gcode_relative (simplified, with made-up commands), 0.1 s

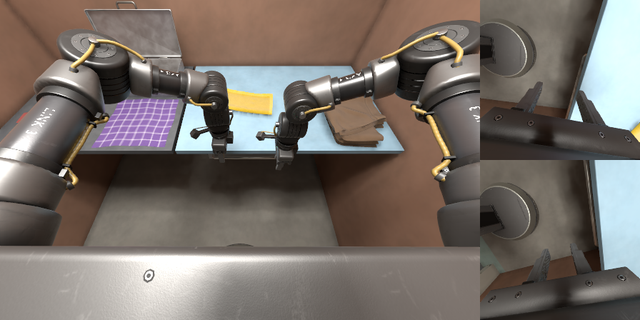R 482 -149 930, 3 0 -100, 100 -4 3, 40. L 527 70 931, 3 -1 -100, 100 -4 3, 66. Base. Head 0 57. Camera 121 0 1503, 54 0 -84, 0 -100 0

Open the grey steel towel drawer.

T2 G91 G1 X-2.2 Y-2.9 Z-8.9 A0.0 B-3.4 C0.0 S63.1
